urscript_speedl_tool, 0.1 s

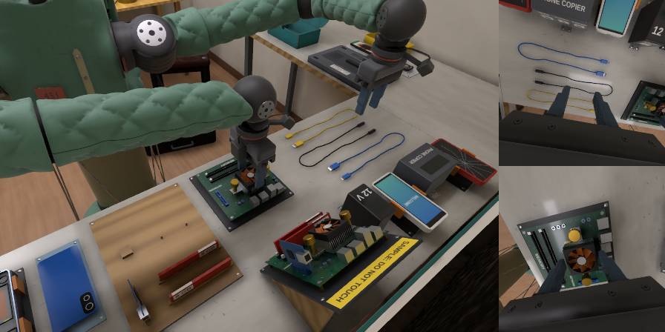R 19 521 487, 0 100 0, 58 0 -81, 62. L 307 413 624, 0 100 0, -81 0 -58, 44. Camera 583, 2 71 70, 100 -3 0

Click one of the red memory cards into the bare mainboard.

speedl(in_tool([0.000, 0.004, -0.089, 0.00, 0.00, 0.00]), a=5) # right
rq_move(101) # right
speedl(in_tool([0.000, 0.000, 0.000, 0.00, 0.00, 0.00]), a=5) # left
rq_move(154) # left
